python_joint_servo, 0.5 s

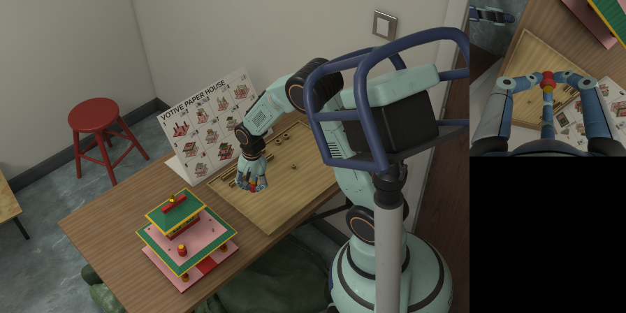R joints 25 19 121 4 31 -2, 379 -182 178, 6 -4 -100, 90 -43 7, 21, tips 0 -18 145, 16 9 145, -17 10 145. Torso joints 298. Base. Camera -25 841 1376, 29 -66 -69, -94 -32 -10
arm.servo_j([0.431, 0.329, 2.105, 0.065, 0.535, -0.035])
arm.gripper.move(0.021)
arm.move_thumb(0.000, -0.018, 0.145)
arm.move_index(0.016, 0.009, 0.145)
arm.move_middle(-0.017, 0.010, 0.145)
torso.move(0.298)
base.move(0.000, 0.000, 0.000)

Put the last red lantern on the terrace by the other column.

arm.servo_j([0.153, 0.315, 2.010, -0.008, 0.643, 0.269])
arm.gripper.move(0.006)
arm.move_thumb(0.000, 0.001, 0.135)
arm.move_index(-0.008, -0.003, 0.130)
arm.move_middle(0.008, -0.004, 0.129)
